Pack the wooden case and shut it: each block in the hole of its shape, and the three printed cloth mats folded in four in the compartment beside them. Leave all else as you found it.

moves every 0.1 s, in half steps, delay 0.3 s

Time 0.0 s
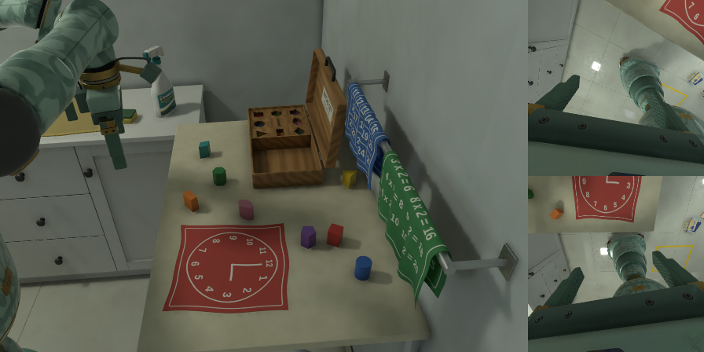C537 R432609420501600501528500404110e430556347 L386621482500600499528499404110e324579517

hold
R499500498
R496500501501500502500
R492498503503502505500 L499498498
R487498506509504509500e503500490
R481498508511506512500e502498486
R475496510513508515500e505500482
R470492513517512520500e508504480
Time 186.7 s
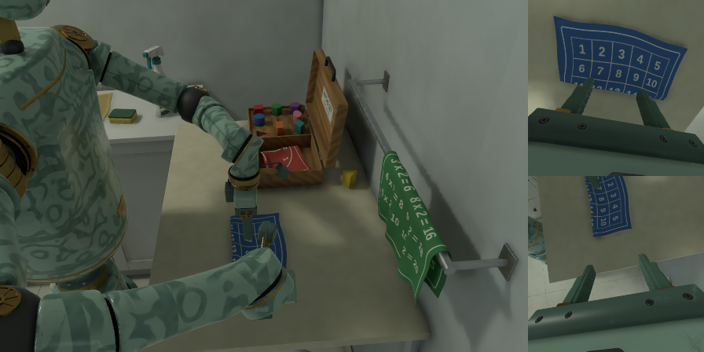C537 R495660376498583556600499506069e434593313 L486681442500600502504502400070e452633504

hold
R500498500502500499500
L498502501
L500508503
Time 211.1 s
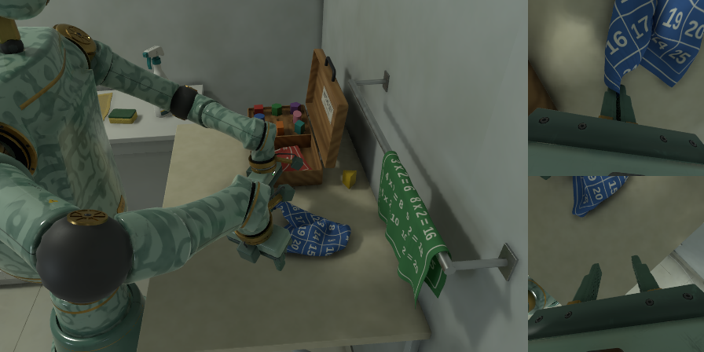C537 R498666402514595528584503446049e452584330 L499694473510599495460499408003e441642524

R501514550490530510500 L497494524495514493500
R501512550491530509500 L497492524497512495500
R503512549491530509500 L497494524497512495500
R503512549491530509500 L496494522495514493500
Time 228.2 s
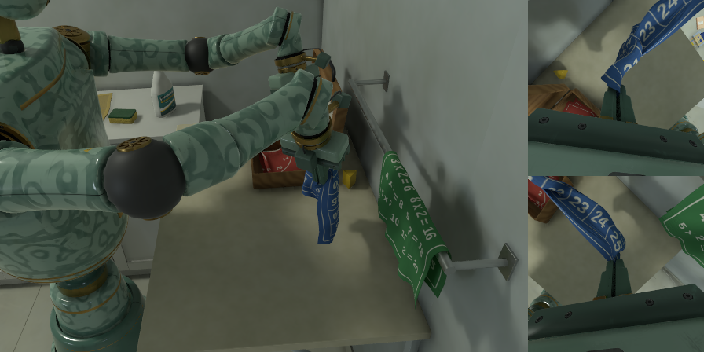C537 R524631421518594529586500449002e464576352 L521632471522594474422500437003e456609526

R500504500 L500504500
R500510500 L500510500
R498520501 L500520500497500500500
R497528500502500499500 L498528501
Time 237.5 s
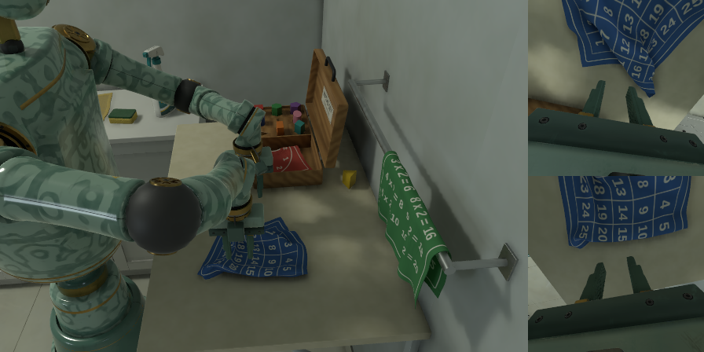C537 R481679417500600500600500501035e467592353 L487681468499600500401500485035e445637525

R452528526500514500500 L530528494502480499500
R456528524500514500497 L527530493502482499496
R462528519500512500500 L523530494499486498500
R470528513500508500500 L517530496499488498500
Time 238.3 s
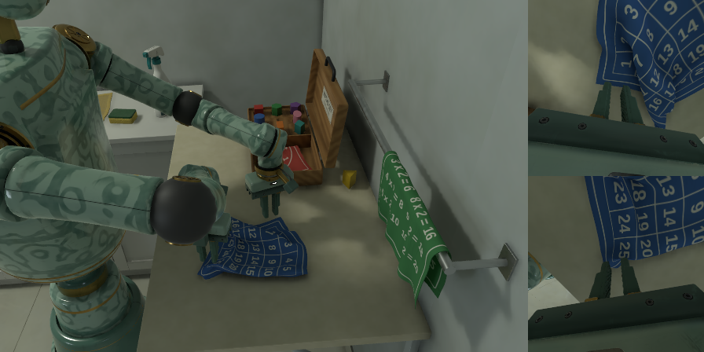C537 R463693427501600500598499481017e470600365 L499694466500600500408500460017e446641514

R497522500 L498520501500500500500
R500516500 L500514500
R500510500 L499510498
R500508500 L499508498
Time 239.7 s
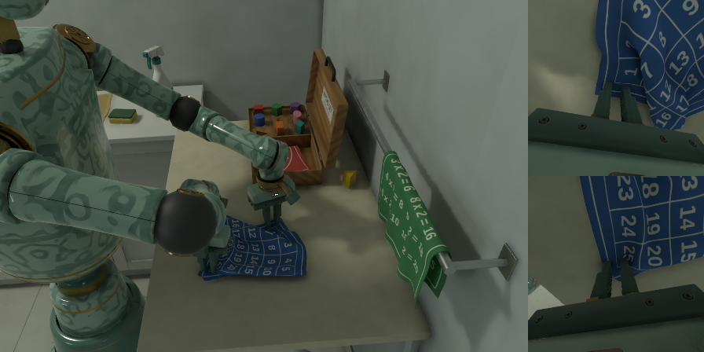C537 R462701427500600500598500481014e469607366 L500702466500600500409500459015e444643511

L504506509500504500500
R500502500500496500500 L506506515
R500502500500494500500 L508506521501504502500
R500502500500494500500 L509506523501506502500
R502502499500494500500 L510506525500506500500
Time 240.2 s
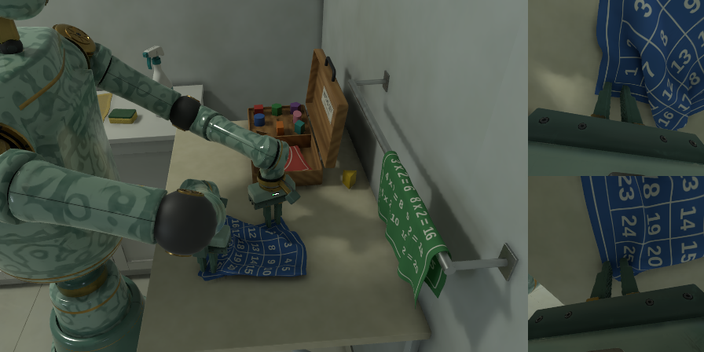C537 R462701427500600500598500482014e469607367 L500702467501600500408500461015e444643512

R502502499500494500500 L510506525500506500500
R500502500500494500500 L510506525500506500500
R500502500500494500500 L510506525500506500500
R502502499500492500500 L508506526501506502500
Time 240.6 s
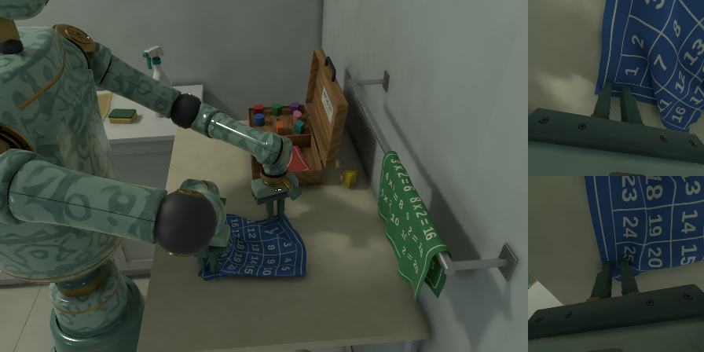C537 R462701427500600500599500487014e469607367 L502702471500600500406500465015e444642513

R502502499500492500500 L506506525503508500500
R502502499500494500500 L506506525502508499500
R500502500500494500500 L504506527500506500500
R500502500500492500500 L504506527501506502500
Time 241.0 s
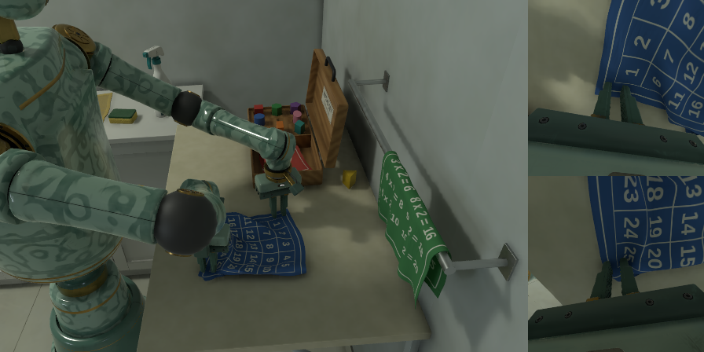C537 R462701427500600500600500492014e469607367 L504702475500600500405500470015e445641515

R500502500502492499500 L504506527501508502500
R502502499502492499500 L506506525500508500500
R502502499500492500500 L504506524500506500500
R500502500500492500500 L503506525500506500500
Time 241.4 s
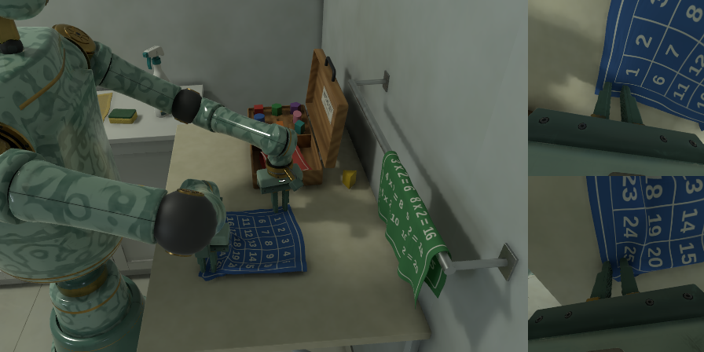C537 R462701427500600500600500497014e469607367 L505702480500600500403500475016e444641518

R500502500500492500500 L504506527501508502500
R500502500500494500500 L504506524501508502500
R502502499500496500503 L504506519
R502502499500496500500 L502506516502502499500
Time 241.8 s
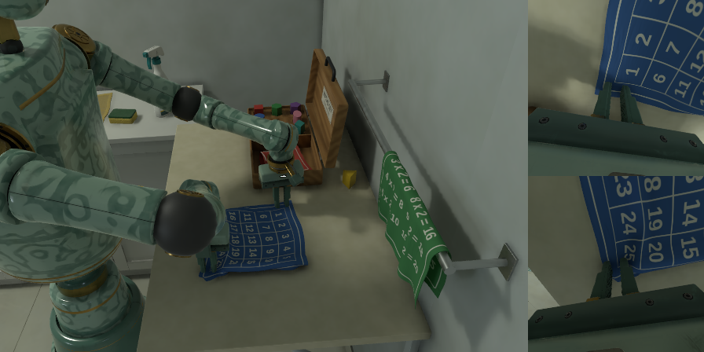C537 R462701427500600500600500503014e469607366 L507702485500600499402500480016e444640520

L501506512500502500500
R500502500499498498497 L499506506501502502500
L498506504
R500502500500500500500
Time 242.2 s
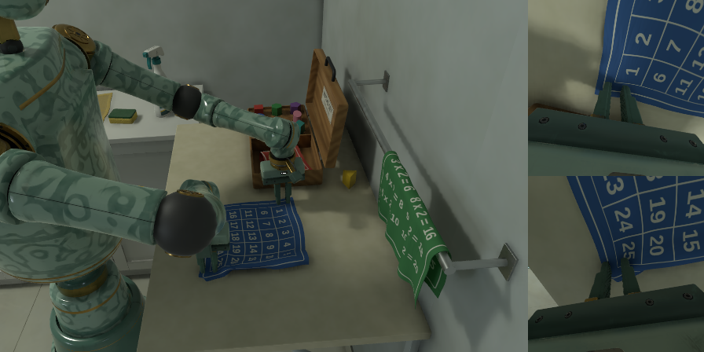C537 R462701427500600500600500506017e469607366 L507702488501600500401501484016e444640522

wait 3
R501502502 L499506506
R501502504 L499506508
R500502507 L498506511
R498502511 L498506514
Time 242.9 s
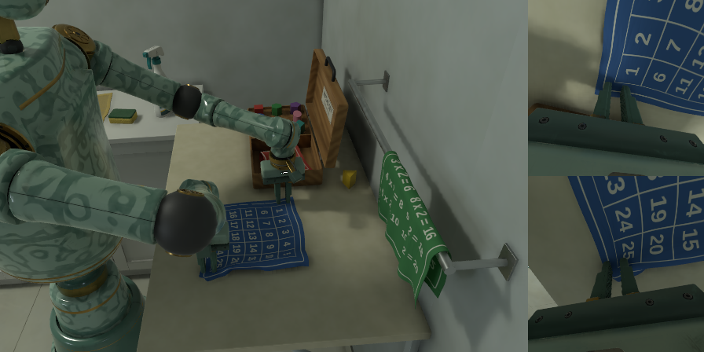C537 R462701427500600500600500507014e469607366 L507702488500600500401500484016e444640522

R499502516 L497506520
R499502516 L497506520
R500502514 L497506517
R501500512500500500503 L498504514500500500503
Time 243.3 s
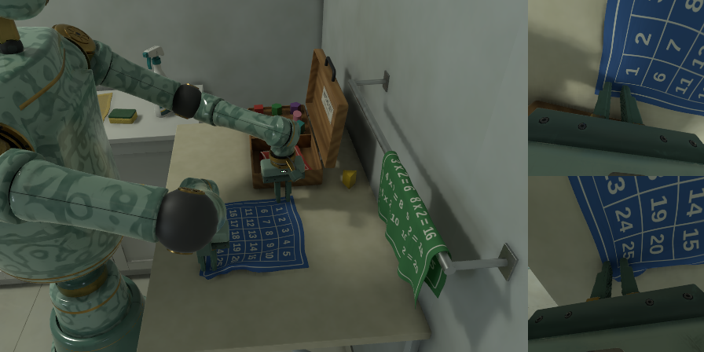C537 R462701428500600500600500507014e469607368 L507702490500600500401500484016e444640523

R500496507 L497500510500500500503
R501488504500500500507 L496494508500500500503
R503476500 L495484503
R504468499500500500504 L493474497501500502505
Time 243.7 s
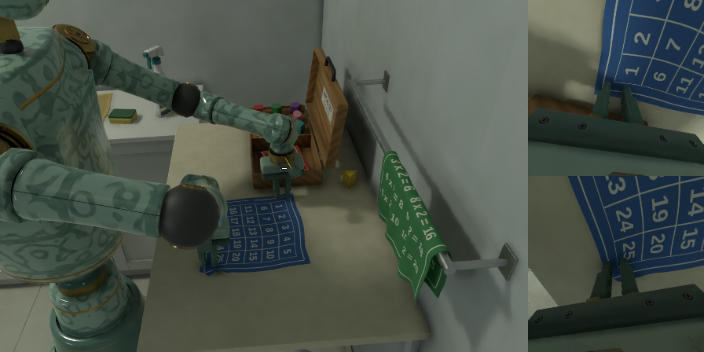C537 R462701431500600500600500507017e470607370 L507702493500600500401500485018e443640525

R510466498 L488470494
R518468497500500500506 L482470495500502500505
R527470500 L473472497
R537474501500498500506 L464474494500502500507
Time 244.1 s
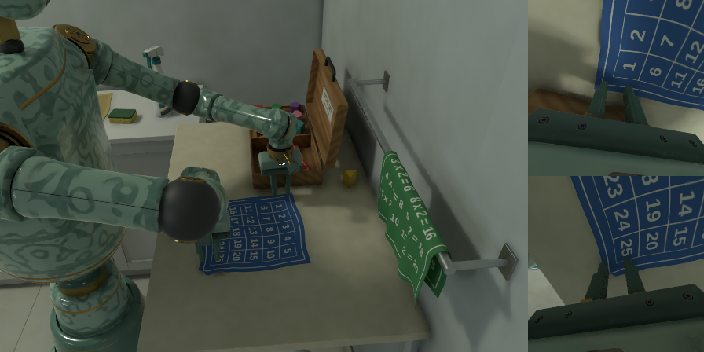C537 R463696431500600500600500507025e470604370 L506698493500600500401500484026e443639527

R546480499 L455478492500502500500
R553482499500498500507 L450480491501504502506
R556482500 L448480492
R554484501502498499504e502490503 L451480493498504501504e483504524
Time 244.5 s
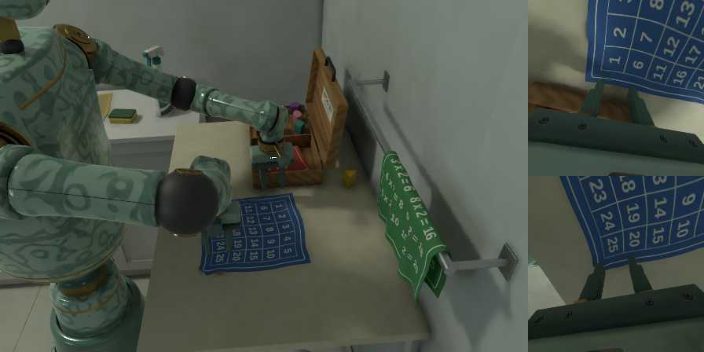C537 R470690431500600500600500508037e470599368 L499692492501600500401501486038e440639532

R547486501 L454482493e483504521
R540486501500498500500 L461486493501502502500
R530490501 L472490495501502502500
R519496499499498498500 L483494497
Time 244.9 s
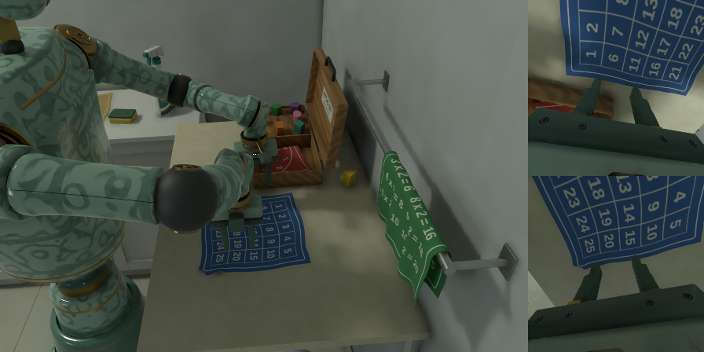C537 R482686431500600500600500509048e470597368 L489688490501600500401501489048e436639538

R507498500 L490496500
L497498500500500500503
hold
R499500498 L499500498
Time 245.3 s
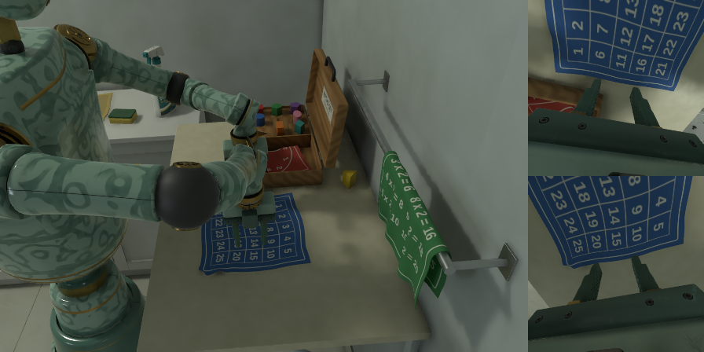C537 R488684431500600500599500511048e471597369 L483686489500600500401500489048e435639541

hold
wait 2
R500504500 L500504500
R500510500 L500510500
R500520497 L497518500
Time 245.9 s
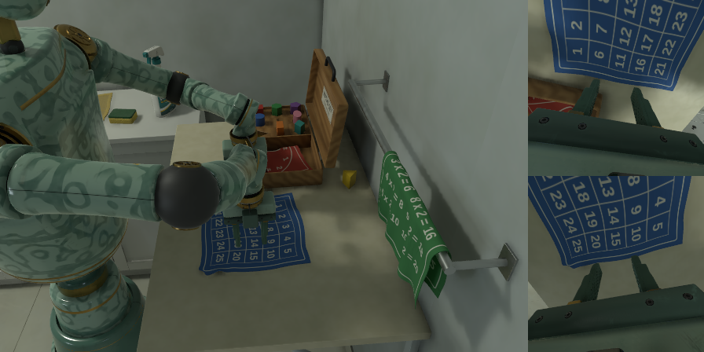C537 R488684431500600500599500511048e471597369 L483686489500600500401500489051e435638541

R501528494 L497526500
R501534494 L496534498
R499538496 L497538500
R500540497 L497538500
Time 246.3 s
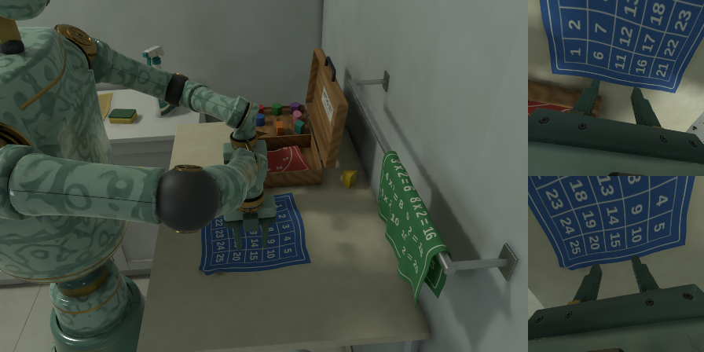C537 R488688431500600500599500511048e471598369 L483689489500600500401500490051e434640541

R502536496 L497536500
R500530497 L496530498
R499522498 L499522498
R499514498 L500514500
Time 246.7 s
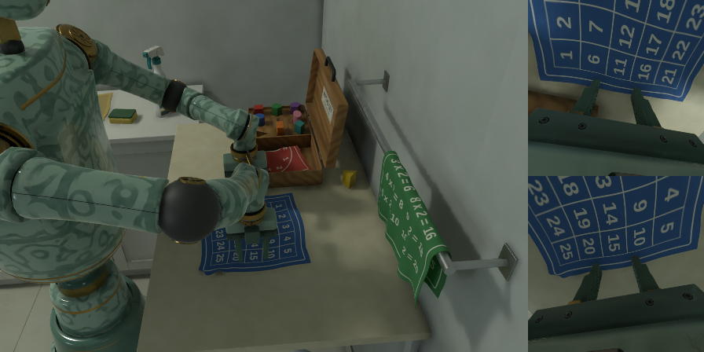C537 R488696430500600500599500511048e470604370 L483697489500600500401500490051e431644539

R500510500 L498510501
R500506500 L497506500
L497504500500500500497
L500504500498500501496
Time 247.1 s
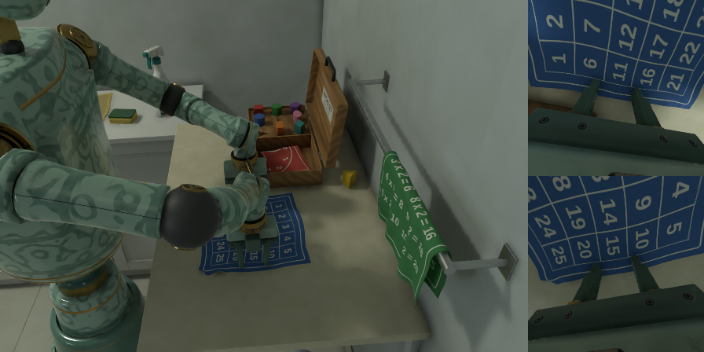C537 R489701430500600500599500511048e470608370 L483702489500600500401500490051e430646538

hold
L498504501500500500503
hold
hold
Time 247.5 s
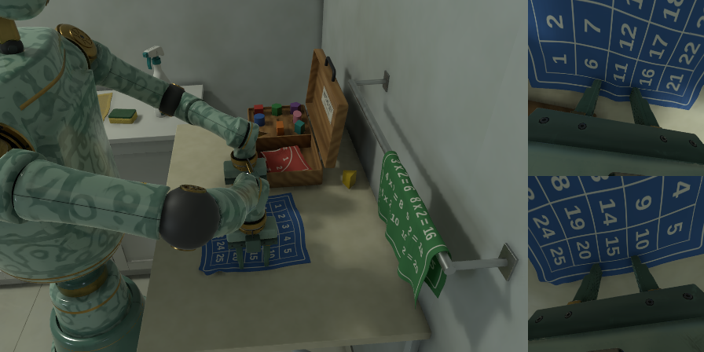C537 R489701430500600500599500511048e470609371 L482702489500600500401500490047e430646537

hold
R500502500500500500495 L500504500500500500493
hold
hold
hold
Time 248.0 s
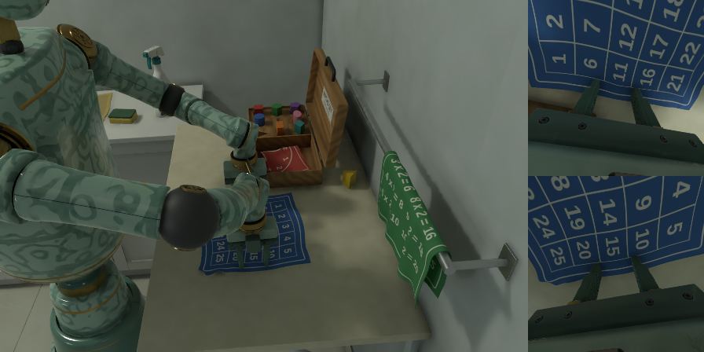C537 R489701430500600500599500511048e470609371 L482702489500600500401500490050e430646538

R497502500500500500495 L498504501500500500496
hold
hold
hold
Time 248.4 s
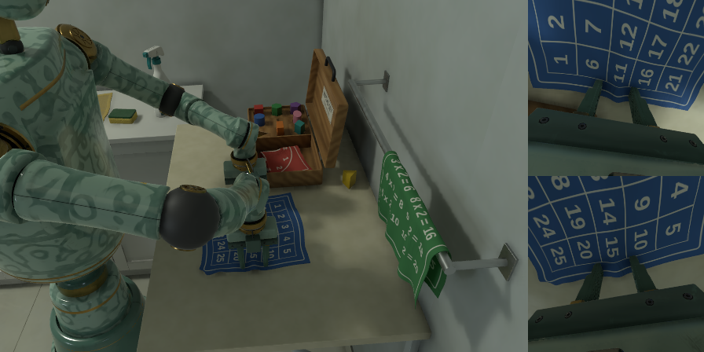C537 R489701430501600500599500510044e470609371 L483702489501600500401501490043e430646537

R500502500501500502495 L498504501501500502494
hold
hold
hold
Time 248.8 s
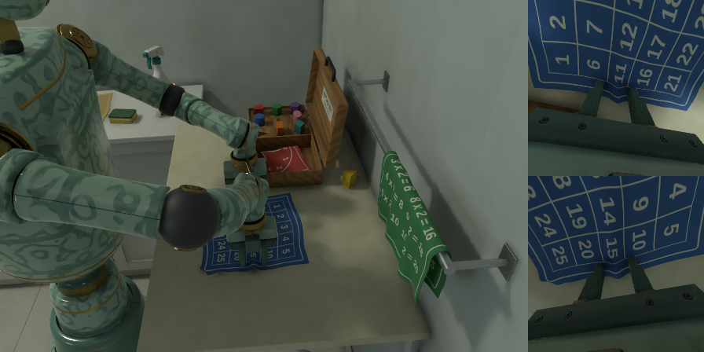C537 R489701430501600500599499511034e470609371 L482702489500600500401500490034e430646538

R500502500500500500495 L498504501500500500495
hold
hold
hold
R497502500500500500495 L500504500498500501495
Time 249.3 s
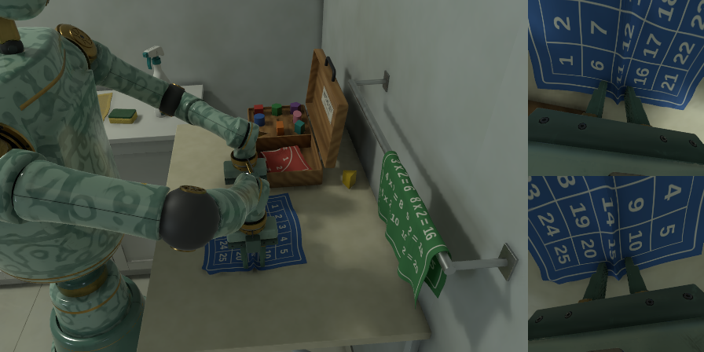C537 R489701430500600500599500511029e470609370 L482702489500600500401500490029e430646537

hold
R500502500
hold
R500502500500500500495 L498504501500500500495
hold
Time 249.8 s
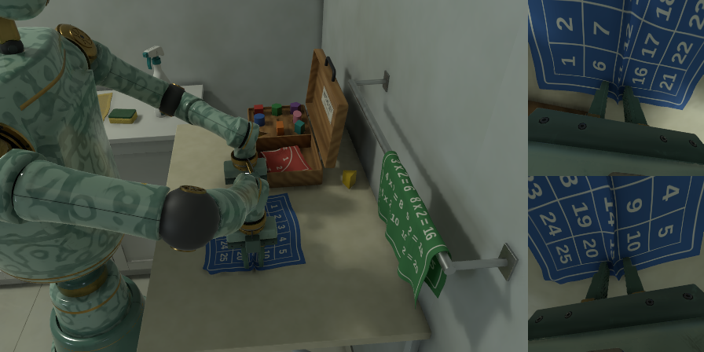C537 R489701430500600500599500511024e470609370 L483702489500600500401500490024e430646537

hold
hold
R500502500500500500495 L498504501500500500494
hold
hold
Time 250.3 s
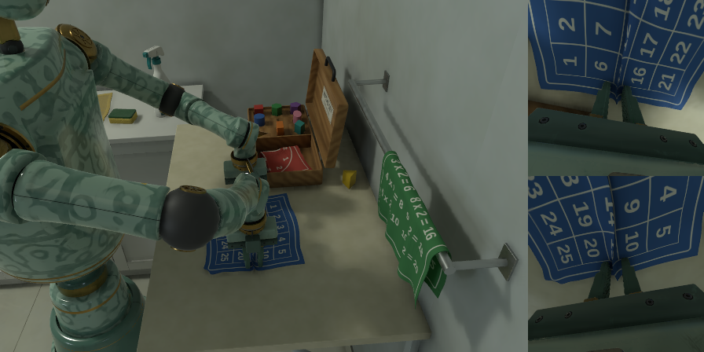C537 R489701430500600500599500510019e470609370 L483702489500600500401500490019e430646538

hold
R499502498500500500495 L498504501501500502496
hold
hold
hold
